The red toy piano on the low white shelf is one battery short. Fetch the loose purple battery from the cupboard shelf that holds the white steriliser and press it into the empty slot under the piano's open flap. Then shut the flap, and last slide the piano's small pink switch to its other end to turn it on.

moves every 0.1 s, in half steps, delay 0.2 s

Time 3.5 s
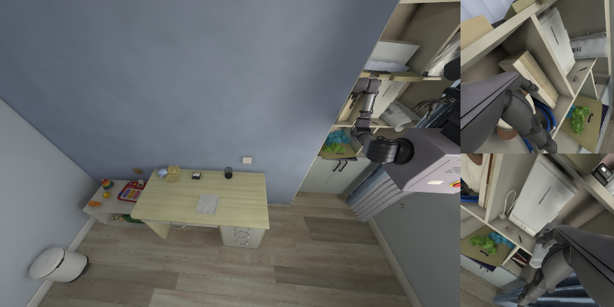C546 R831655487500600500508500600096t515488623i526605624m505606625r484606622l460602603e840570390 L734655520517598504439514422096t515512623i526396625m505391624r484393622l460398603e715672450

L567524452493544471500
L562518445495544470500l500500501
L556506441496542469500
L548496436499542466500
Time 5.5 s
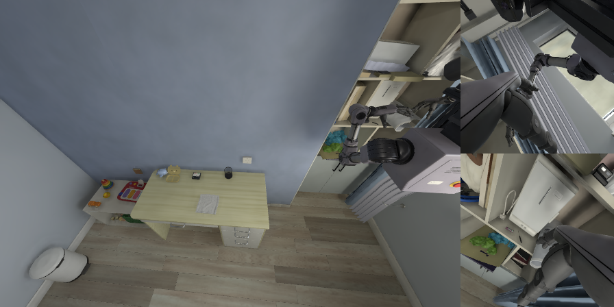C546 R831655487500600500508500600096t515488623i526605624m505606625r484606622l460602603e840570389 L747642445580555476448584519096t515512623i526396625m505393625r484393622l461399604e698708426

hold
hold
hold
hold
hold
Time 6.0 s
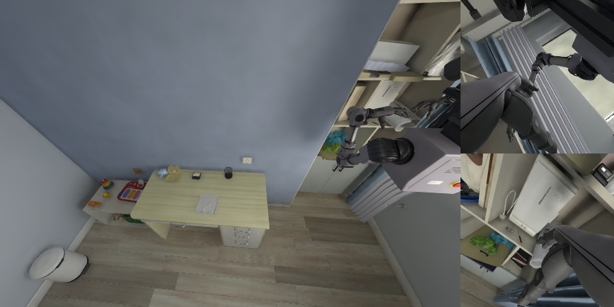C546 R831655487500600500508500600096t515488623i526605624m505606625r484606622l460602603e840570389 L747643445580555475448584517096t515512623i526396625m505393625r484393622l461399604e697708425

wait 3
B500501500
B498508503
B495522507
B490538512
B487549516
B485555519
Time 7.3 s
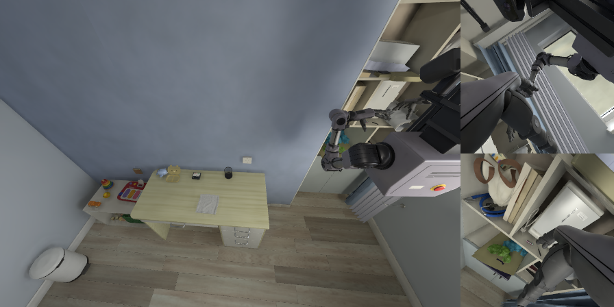C546 R791655487500600500501500600096t515488623i526605624m505606625r484606622l460602603e807570391 L710643439582555481447584513096t515512623i526396625m505393625r484393622l461399604e662708416

hold
L504500500
hold
hold
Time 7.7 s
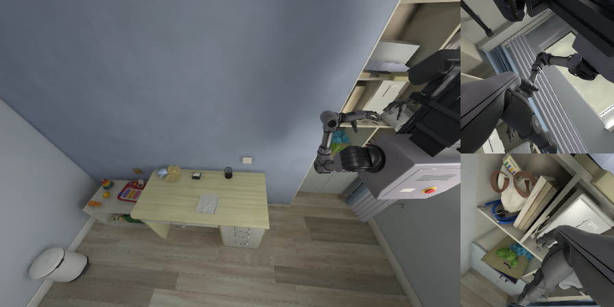C546 R782655487500600500499500600096t515488623i526605624m505606625r484606622l460602603e800570391 L702643437582555482447584513096t515512623i526396625m505393625r484393622l461399604e655708414

hold
hold
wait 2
Rm500495500r500499500
Rm500471496r502482501l501495503
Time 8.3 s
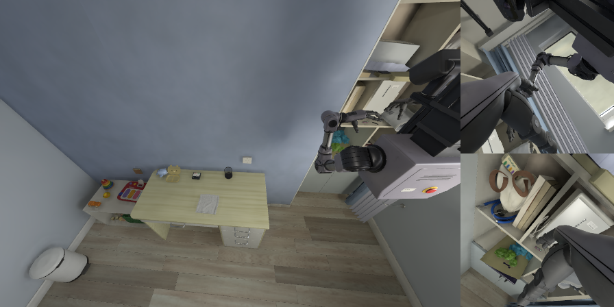C546 R783655487500600500499500600096t515488623i526605624m505606625r484606622l460602603e801570391 L702643437582555482447584513096t515512623i526396625m505393625r484393622l461399604e655708414

Rm500446477r504452490l507468506
Ri500499500m500447460r505438461l512441488
Rm500467455r503455449l511444462
Rm500489470l506469451
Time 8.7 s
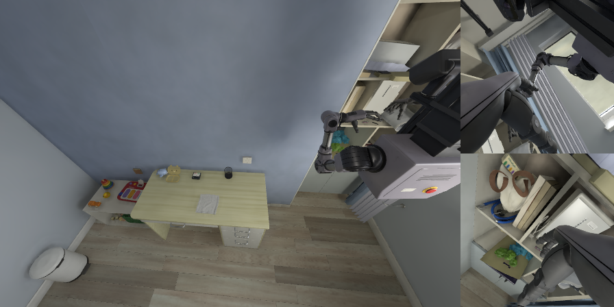C546 R783655487500600500499500600077t515488623i526605625m505555604r488558611l467569609e801570391 L702643437582555482447584513096t515512623i526396625m505393625r484393622l461399604e655708414

Rr500497479l501493468
Rr500500492l500499490
Rr500500495l500500497
hold
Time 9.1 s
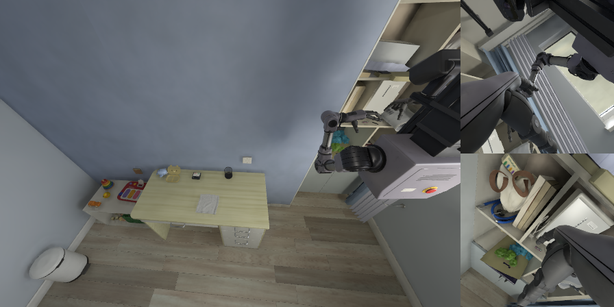C546 R783655487500600500499500600071t515488623i526604624m505544575r489540568l473537562e801570391 L702643437582555482447584513096t515512623i526396625m505393625r484393622l461399604e655708414

hold
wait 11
R510506504504506509500t500503501i499493501
R523512510507510519500t500506501i499491501
R543520515512518530500t500509501i499492501
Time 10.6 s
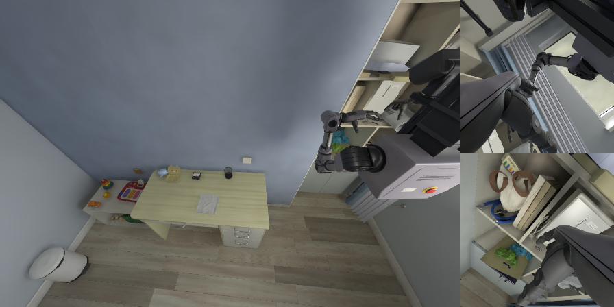C546 R783655487500600500500500600071t515488623i526604625m505544575r489540566l473537560e803571390 L702643437582555482447584513096t515512623i526396625m505393625r484393622l461399604e655708414

R555524519517524536500i500494500
R572534523521532543500t500505500i500495500
R582540523526536544500t500505500
R591548524530542542500t500506501i500496501m500500499l500500499
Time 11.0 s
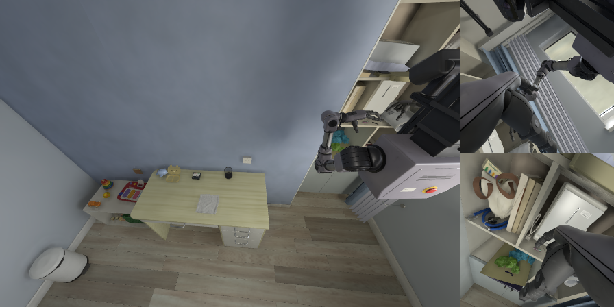C546 R791659491478597511515492599057t515497624i525593626m505544575r489540566l473537560e825594385 L702643437582555482447584513096t515512623i526396625m505393625r484393622l461399604e655708414

R586552522530544538500t500513501i499489501m500500497r500500498l500500498
R574556518528544532500t500501500i500499500m500499500r500499500l500501500
R562556516524544527500t500504500i500496500m500500499r500500499l500500499e503640475
R553552514520540522500t500495499i501506499m500500502r500500501l500500501e498538490
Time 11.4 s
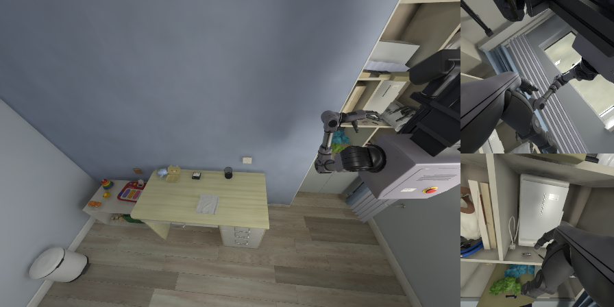C546 R808669497459582539547482587043t515506625i524585626m505544573r489540565l473537559e839639375 L702643437582555482447584513096t515512623i526396625m505393625r484393622l461399604e655708414

R540546510516534518500e502464506
R524542508512530515500m500500501e500436522
R516540509510528513500
R514536509510526513500
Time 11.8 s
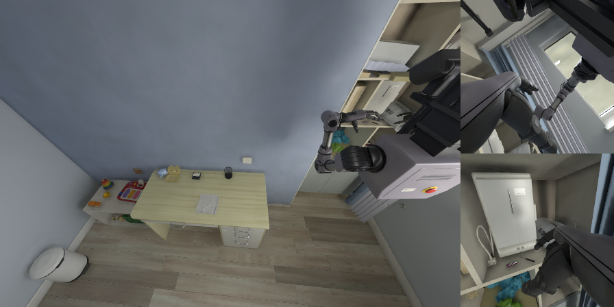C546 R818679500461570560571481568049t515503624i524590626m505543574r489540566l473537559e839638376 L702643437582555482447584513096t515512623i526396625m505393625r484393622l461399604e655708414

R509520505508516510500
hold
hold
hold
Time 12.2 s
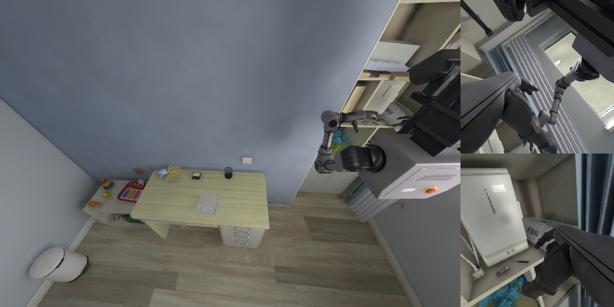C546 R821685502466563569581483556050t515502624i524590625m505543574r489540566l473537560e838631382 L702643437582555482447584513096t515512623i526396625m505393625r484393622l461399604e655708414

hold
hold
hold
hold
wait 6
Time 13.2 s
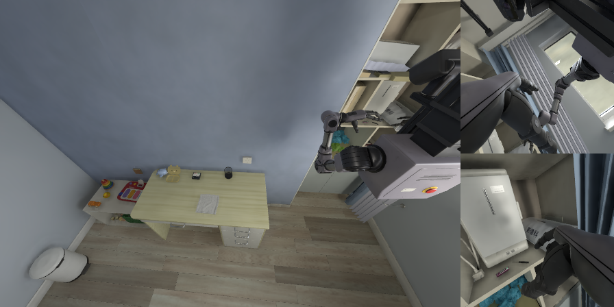C546 R821684502466563569581483556050t515502624i524590625m505543574r489540566l473537560e838630382 L702643437582555482447584513096t515512623i526396625m505393625r484393622l461399604e655708414

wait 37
R500502500499500498500
R500502500499498496500
R499502498497496493500
R499504498497496488500
R497506497496494484500
R496508495494492481500
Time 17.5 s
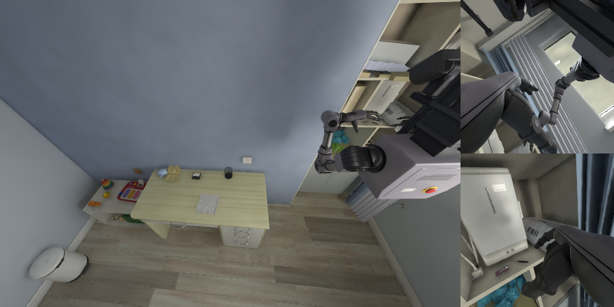C546 R821685501468566568579480558050t515502624i524590625m505543574r489540566l473537560e837630382 L702643437582555482447584513096t515512623i526396625m505393625r484393622l461399604e655708414

R498510494494490479500
R498512494494490474500
R499512492492488469500
R498514490490486465500
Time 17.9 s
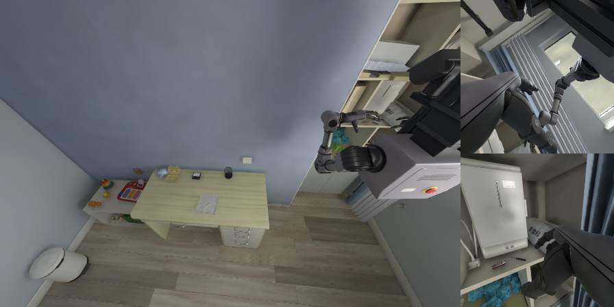C546 R821687500473572564573472563050t515502624i524590625m505543574r489540566l473537560e837630382 L702643437582555482447584513096t515512623i526396625m505393625r484393622l461399604e655708414

R498516490490486463500
R498516490489484461500
R500516489488482458500
R501516487486482454500
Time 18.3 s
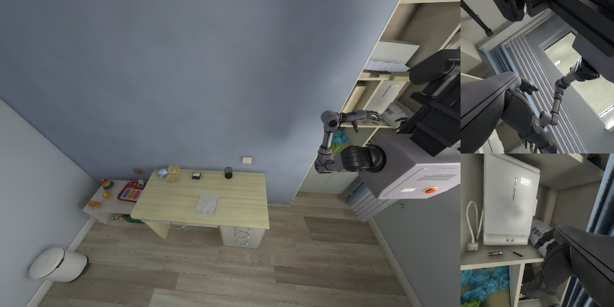C546 R821691498489582556555458573050t515502624i524590625m505543574r489540566l473537560e837630382 L702643437582555482447584513096t515512623i526396625m505393625r484393622l461399604e655708414

R503516486485480450500
R503516486484480448500
R505516485483478446500
R507516484482476443500
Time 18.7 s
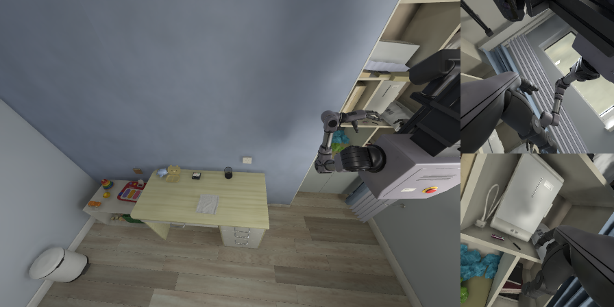C546 R822694495511588547528452583050t515502624i524590625m505543574r489540566l473537560e837631382 L702643437582555482447584513096t515512623i526396625m505393625r484393622l461399604e655708414

R509516484479476442500
R509514484478474438500
R509510484478474438500
R510508481476472434500
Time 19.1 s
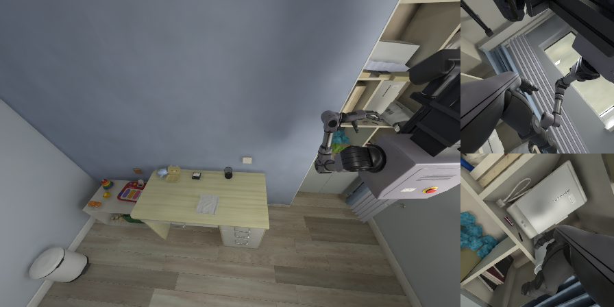C546 R825697491540583539494460591050t515502624i524590625m505543574r489540566l473537560e837631383 L702643437582555482447584513096t515512623i526396625m505393625r484393622l461399604e655708414

R510506481476472434500
R510504483475472432500
R509502486473470431500
R507498486473470431500
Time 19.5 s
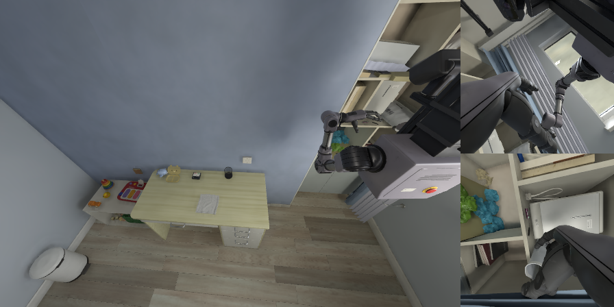C546 R828698487568563537462487592050t515502624i524590625m505543574r489540566l473537560e837631383 L702643437582555482447584513096t515512623i526396625m505393625r484393622l461399604e655708414

R507496486472470429500
R505494485469468428500
R504492488468468429500
R502490488468468429500
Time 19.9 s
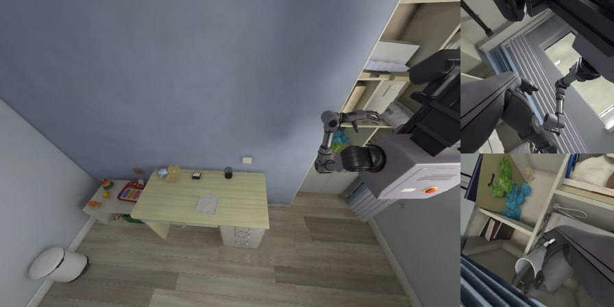C546 R830696485583533545446528580050t515502624i524590625m505543574r489540566l473537560e837631383 L702643437582555482447584513096t515512623i526396625m505393625r484393622l461399604e655708414

R499490492468470431500
R496490491468470431500
R494490491468468429500
R491490493466468432500
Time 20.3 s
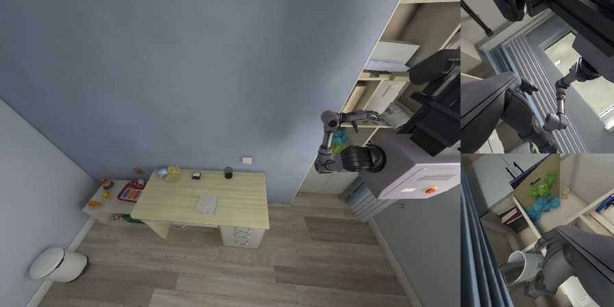C546 R830693483580502559456569557050t515502624i524590625m505543574r489540566l473537560e837631384 L702643437582555482447584513096t515512623i526396625m505393625r484393622l461399604e655708414

R490490496467470433500
R488492496465470434500
R484494493465468432500
R483494494465470434500
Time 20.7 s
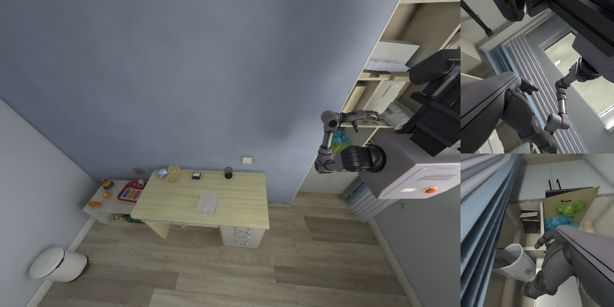C546 R827690483561484578486594530050t515502624i524590625m505543574r489540566l473537560e837632384 L702643437582555482447584513096t515512623i526396625m505393625r484393622l461399604e655708414

R481496495467470438500
R480498497465470439500
R481502495466472440500
R479502495467474444500
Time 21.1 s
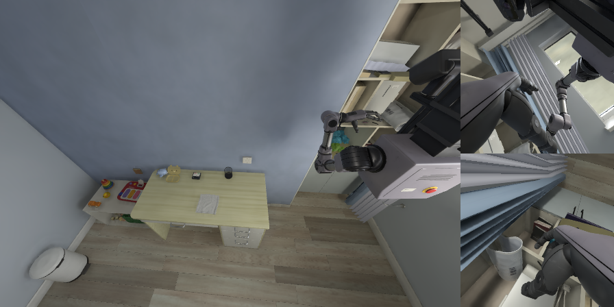C546 R822689482534483593527596508050t515502624i524591625m505543574r489540566l473537560e837632384 L702643437582555482447584513096t515512623i526396625m505393625r484393622l461399604e655708414

R481504495468474446500
R481506495469474450500
R482508492470476452500
R482508492470476452500
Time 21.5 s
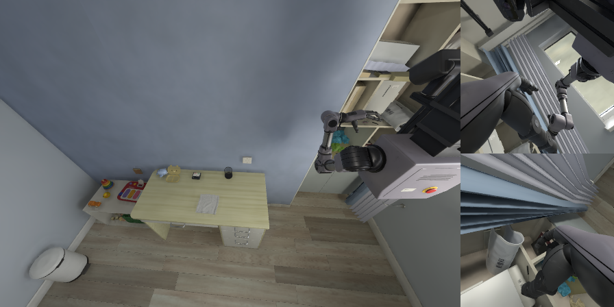C546 R817691481512497599561579496050t515502624i524590625m505543574r489540566l473537560e837632385 L702643437582555482447584513096t515512623i526396625m505393625r484393622l461399604e655708414

R484508493472478455500
R486508493473478459500
R486508493476480462500
R488510492478482466500
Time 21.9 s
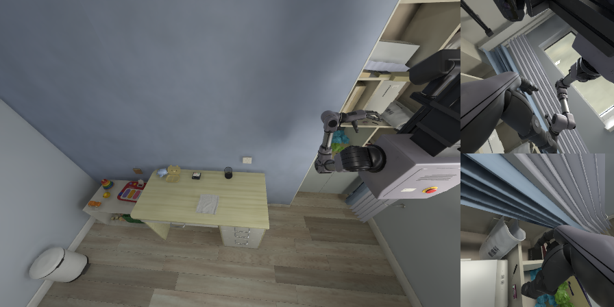C546 R813693480497516599584554494050t515502624i524590625m505543574r489540566l473537560e837632385 L702643437582555482447584513096t515512623i526396625m505393625r484393622l461399604e655708414

R488510492479484468500
R491510493480484471500
R491508493481486473500
R493506492484488476500
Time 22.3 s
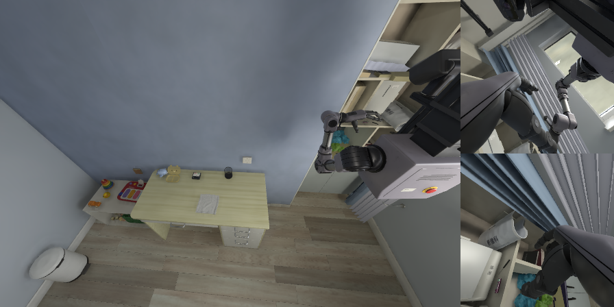C546 R811696478491533594595532498050t515502624i524590625m505543574r489540566l473537560e837633385 L702643437582555482447584513096t515512623i526396625m505393625r484393622l461399604e655708414

R495506493486490480500
R496506495489492483500
R497504497490492487500
R497504497492494490500
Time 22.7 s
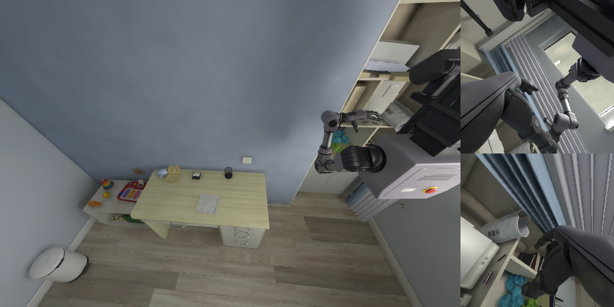C546 R809698476490544589599517503050t515502624i524591625m505543574r489540566l473537560e837632385 L702643437582555482447584513096t515512623i526396625m505393625r484393622l461399604e655708414

R499502496495496493500
R499502498499498496500
hold
R500500500
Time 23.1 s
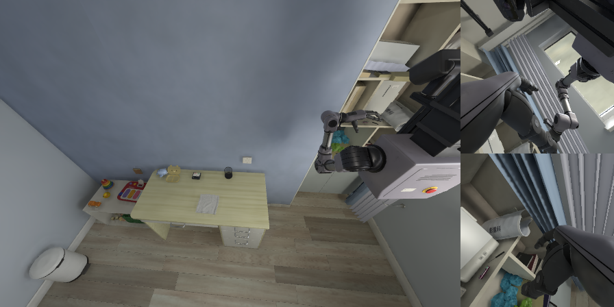C546 R809698476489548587599511506050t515502624i524590625m505543574r489540566l473537560e837633385 L702643437582555482447584513096t515512623i526396625m505393625r484393622l461399604e655708414

hold
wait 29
R504514488503506507500
R510530470507512517500
R516550448514520529500
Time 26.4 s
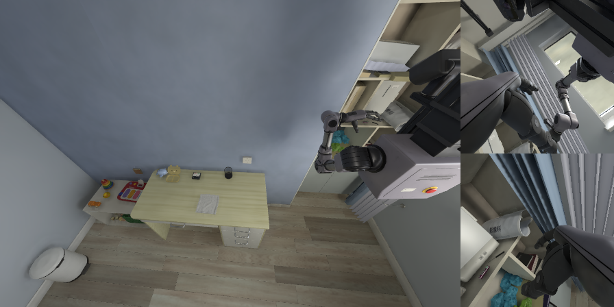C546 R809699475490547588599513505050t515502624i524590625m505543574r489540566l473537560e837633385 L702643438582555482447584513096t515512623i526396625m505393625r484393622l461399604e655708414

R521560434517526536500
R527562421521534543500
R531560410525540546500
R534550411528542545500
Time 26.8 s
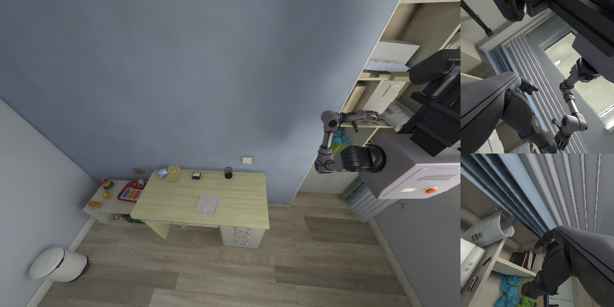C546 R814710462496535594592537490050t515502624i524591625m505543574r489540566l473537560e839642375 L702643438582555482447584513096t515512623i526396625m505393625r484393622l461399604e655708414

R534538418532542543500
R534526428536542542500
R533516437537542539500
R532508444538542537500e482534428
